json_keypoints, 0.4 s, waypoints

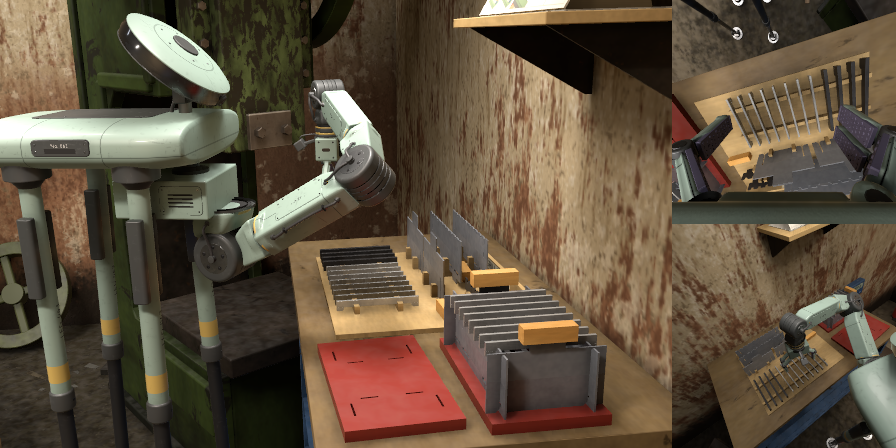R 408 259 245, 0 0 -100, 0 100 0, 120. Base. Camera 728 -1421 630, -17 95 -26, 98 17 -3
{"arm": {"points": [407.8, 258.9, 365.1, 407.6, 188.9, 245.1, 407.6, 328.9, 245.1]}, "base": [0.0, 0.0, 0.000]}

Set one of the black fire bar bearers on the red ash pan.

{"arm": {"points": [407.2, 258.5, 365.5, 407.2, 188.5, 245.4, 407.2, 328.5, 245.5]}, "base": [20.6, 23.1, -0.048]}
